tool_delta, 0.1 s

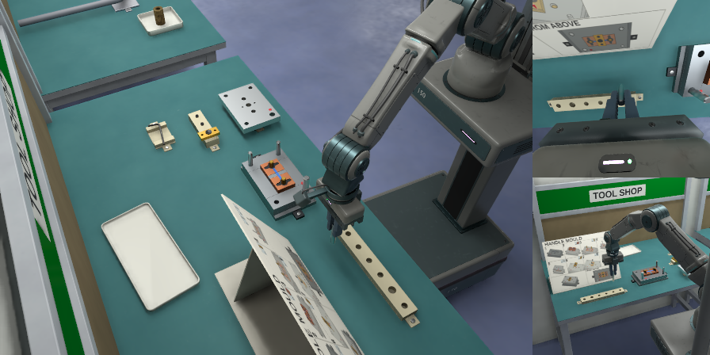R 141 840 595, 1 100 0, -46 1 89, 11. Base. Camera 943, -1 75 66, 100 1 0

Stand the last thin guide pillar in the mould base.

R516551499500501500489 B500500500
